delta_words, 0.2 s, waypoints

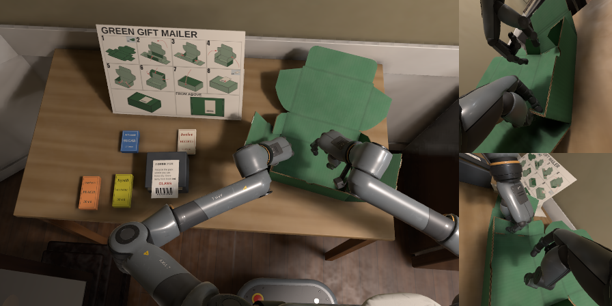R 253 1113 398, 0 100 0, -56 0 83, 23, tips 17 18 124, 26 70 125, 6 44 75, -13 40 67. L 121 1169 414, -8 98 19, -89 2 -46, 0, tips 6 -43 121, 23 -44 121, 6 -45 64, -14 -42 56. Base. Camera 1213, -1 94 35, 100 2 0

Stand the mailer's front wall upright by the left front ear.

R right 38 up 12 away 19 tipnear 3 ccw 7 tipright 3 close 7t500504499i499492498m500500500r500500500 L left 2 down 7 near 1 tipleft 1t514477490i499515492m500500500r500500500 B500500500
